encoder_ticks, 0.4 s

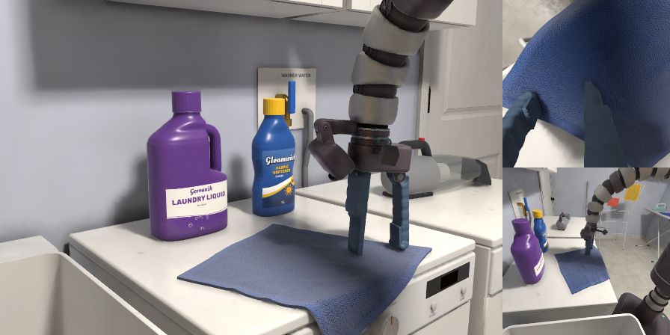R joints -28 21 -1 16 6 18 3, 561 314 868, -3 7 -100, -37 93 7, 70. Torso joints 240. Camera -272 417 1156, 98 10 -18, 10 -99 -1
1735,2282,2041,2233,2116,2248,2085,70,240

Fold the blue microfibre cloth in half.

1751,2262,2049,2243,2106,2255,2062,66,240
